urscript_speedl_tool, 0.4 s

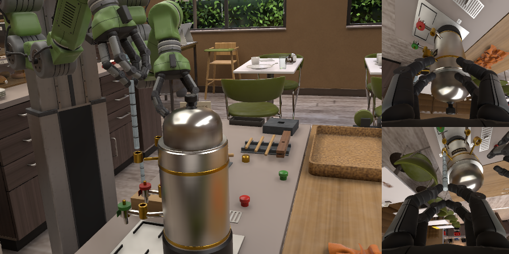R -124 134 811, 35 90 -24, 58 -1 82, 6, tips 18 -10 146, 18 12 147, -18 6 145, -18 -5 145. L -49 250 954, 7 91 -42, 99 0 16, 40, tips 19 28 146, 18 -28 146, -18 -27 147, -18 28 147. Base. Camera 1331, -1 29 96, 100 5 0

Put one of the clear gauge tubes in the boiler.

speedl(in_tool([0.015, 0.000, 0.027, -0.02, 0.00, 0.01]), a=5) # right
rq_move(255) # right
set_thumb([0.000, 0.000, 0.000]) # right
set_index([0.000, 0.000, 0.000]) # right
set_middle([0.000, 0.000, 0.000]) # right
set_ring([0.000, 0.000, 0.000]) # right
speedl(in_tool([-0.001, 0.000, 0.001, 0.00, 0.00, 0.00]), a=5) # left
rq_move(175) # left
set_thumb([0.000, 0.000, 0.000]) # left
set_index([0.000, 0.000, 0.000]) # left
set_middle([0.000, 0.000, 0.000]) # left
set_ring([0.000, 0.000, 0.000]) # left
set_base([0.000, 0.000, 0.000])
